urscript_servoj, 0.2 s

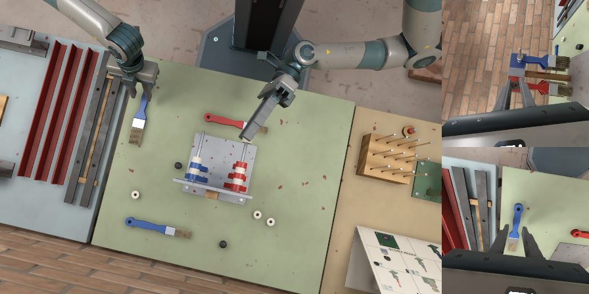R joints 16 64 -57 137 31 -79 -112, 374 -320 57, 26 0 -97, 1 100 0, 37. L joints 3 30 -65 130 -71 -50 1, 455 13 245, 92 -37 10, 0 -26 -97, 22. Torso joints 845. Base. Camera 594 -15 1166, -10 -3 -99, -22 98 -1
servoj([0.2723, 1.1160, -0.9891, 2.3847, 0.5328, -1.3758, -1.9581]) # right
rq_move(182) # right
servoj([0.0480, 0.5178, -1.1432, 2.2708, -1.2440, -0.8642, 0.0189]) # left
rq_move(212) # left
set_torso([0.845])
set_base([0.000, 0.000, 0.0000])

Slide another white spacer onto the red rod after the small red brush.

servoj([0.2726, 1.1165, -0.9886, 2.3839, 0.5350, -1.3742, -1.9586]) # right
servoj([0.0656, 0.5146, -1.1341, 2.2584, -1.2229, -0.8597, 0.0198]) # left
rq_move(255) # left
set_base([0.000, 0.000, 0.0001])
